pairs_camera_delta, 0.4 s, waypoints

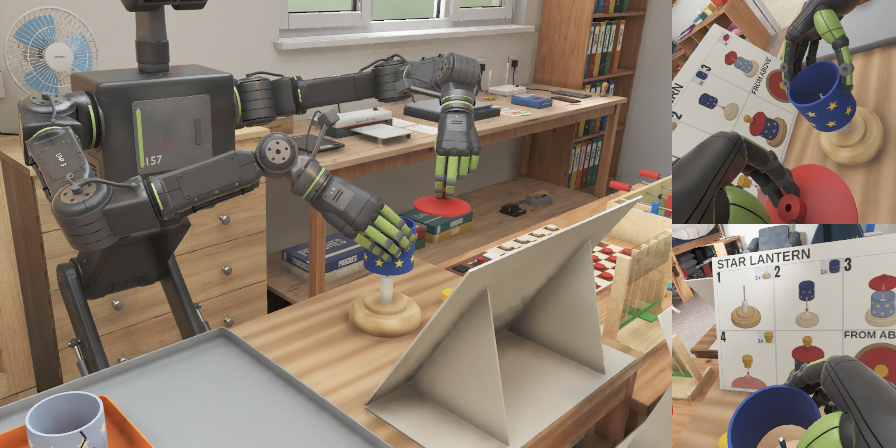R 85 11 1109, 54 51 67, 62 30 -73, 78, tips 14 2 125, 21 95 126, 4 95 125, -12 91 121, -28 92 108. L 197 -63 1225, -2 93 36, 12 -35 93, 16, tips 15 -30 124, 23 -61 125, 6 -60 124, -10 -43 56, -22 -41 51. Base. Camera 1373, 3 -93 -36

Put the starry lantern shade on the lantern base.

R: position x=-1 y=+47 z=+18 rotation rx=+0.0 ry=+0.0 rz=+0.0 grip=-15 thumb thumb_x=+0 thumb_y=+14 thumb_z=+0 index index_x=-1 index_y=-9 index_z=+1 middle middle_x=+0 middle_y=-5 middle_z=+0 ring ring_x=+0 ring_y=+0 ring_z=+0 little little_x=+0 little_y=+0 little_z=+0 | L: position x=+0 y=+0 z=+0 grip=-15 thumb thumb_x=+2 thumb_y=-12 thumb_z=-3 index index_x=-1 index_y=+8 index_z=-3 middle middle_x=+0 middle_y=+4 middle_z=-2 ring ring_x=+0 ring_y=+0 ring_z=+0 little little_x=+0 little_y=+0 little_z=+0 | base forward=+0 left=+0 turn_left=+0.0
